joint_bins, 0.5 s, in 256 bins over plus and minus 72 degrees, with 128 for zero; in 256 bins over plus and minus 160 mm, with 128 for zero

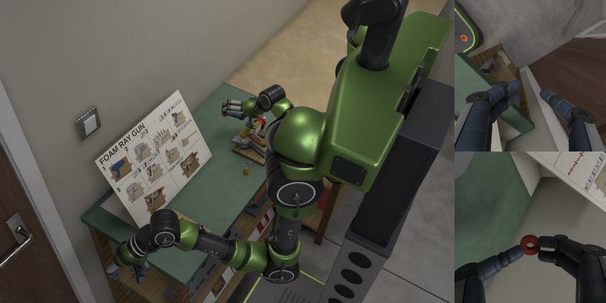R joints 16 -9 119 2 -76 -49, 562 -286 116, 88 27 -40, 22 52 83, 19, tips 0 -17 129, 12 19 131, -12 18 130. L joints 32 -8 131 -14 -71 -156, 420 459 136, 23 11 -97, 55 80 22, 30, tips 0 24 146, 12 -24 146, -12 -23 146. Torso joints 668. Base. Camera -106 829 1281, 34 -59 -73, -85 -53 3

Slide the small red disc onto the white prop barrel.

124 124 134 141 124 213 30 128 128 128 128 128 128 128 128 128 128 128 128 128 128 128 62 128 128 128 128 128 128 128 128 128 128 128 128 128
